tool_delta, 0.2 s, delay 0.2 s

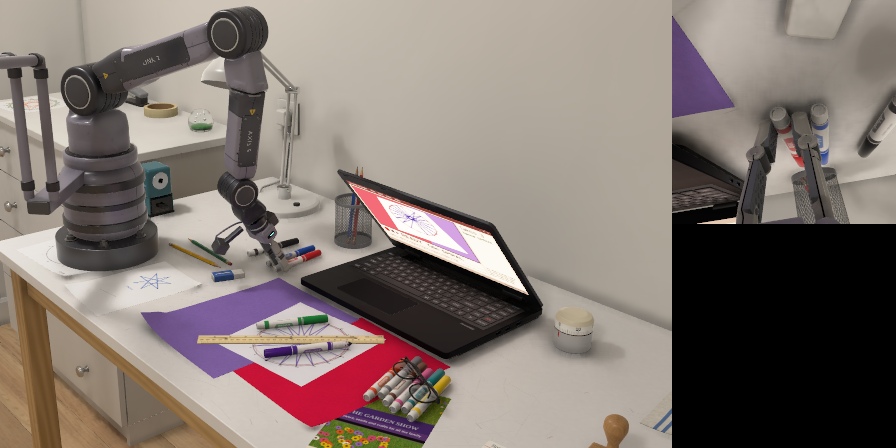R -101 663 1536, 35 87 35, -71 1 71, 13. Camera 1432, 1 35 94, 100 -2 0

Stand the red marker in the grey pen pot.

R494500490500500500487
